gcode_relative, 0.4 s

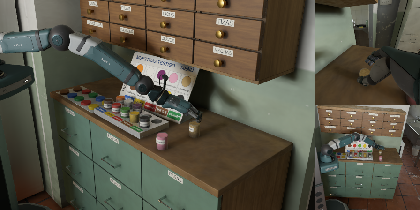R 878 181 942, 38 57 -73, 85 -52 5, 53, tips 15 13 124, 21 81 125, 4 81 125. Base. Camera 1117 -1047 1500, -28 88 -38, 95 30 0

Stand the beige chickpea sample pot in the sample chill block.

G91 G1 X5.4 Y0.8 Z-2.3 A2.8 B0.6 C-2.1 S53.3
